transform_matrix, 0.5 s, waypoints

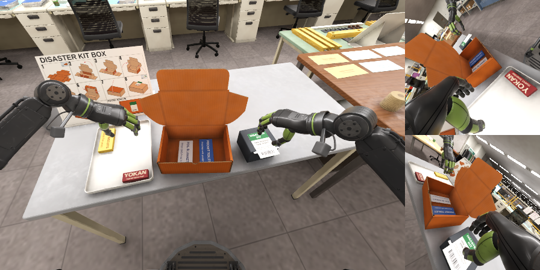R 453 -217 930, 18 19 -97, 66 70 26, 40, tips 16 19 124, 21 74 125, 4 74 125, -12 74 122, -28 77 109. L 492 282 903, 18 1 -98, -14 99 -1, 68, tips 15 -5 124, 21 -88 126, 4 -88 125, -13 -88 122, -27 -88 109. Base. Head 0 50. Camera 98 0 1364, 64 0 -77, 0 -100 0
right matrix: -0.729 0.660 0.180 0.453 0.685 0.705 0.186 -0.217 -0.004 0.259 -0.966 0.930; gripper: 0.040; thumb: 0.016 0.019 0.124; index: 0.021 0.074 0.125; middle: 0.004 0.074 0.125; ring: -0.012 0.074 0.122; little: -0.028 0.077 0.109
left matrix: -0.974 -0.142 0.176 0.492 -0.141 0.990 0.013 0.282 -0.176 -0.012 -0.984 0.903; gripper: 0.068; thumb: 0.015 -0.005 0.124; index: 0.021 -0.088 0.126; middle: 0.004 -0.088 0.125; ring: -0.013 -0.088 0.122; little: -0.027 -0.088 0.109
base: 0.000 0.000 0.000
head: 0.000 0.874

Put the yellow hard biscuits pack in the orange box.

right matrix: -0.729 0.660 0.180 0.454 0.685 0.705 0.187 -0.217 -0.004 0.259 -0.966 0.930; index: 0.022 0.074 0.125; ring: -0.012 0.074 0.121
left matrix: -0.961 -0.220 0.169 0.544 -0.217 0.976 0.034 0.402 -0.172 -0.004 -0.985 0.872; thumb: 0.015 -0.005 0.125; index: 0.021 -0.088 0.125; ring: -0.012 -0.088 0.122; little: -0.027 -0.090 0.109
head: 0.002 0.873
